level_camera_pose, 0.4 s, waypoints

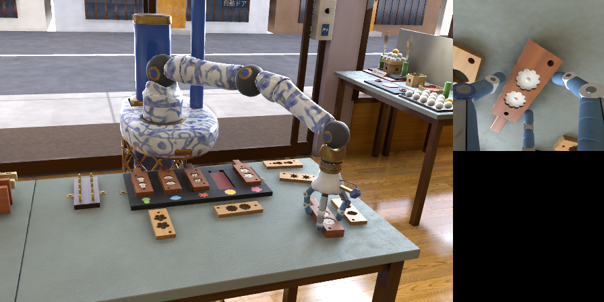R 307 638 1111, 0 100 1, -98 0 -17, 82, tips 0 -48 147, 42 24 147, -43 25 147. Base. Camera 664, 2 37 93, 100 -5 0
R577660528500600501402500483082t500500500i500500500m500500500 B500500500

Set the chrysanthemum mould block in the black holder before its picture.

R577660528500600501402500482053t500511499i488492499m512493499
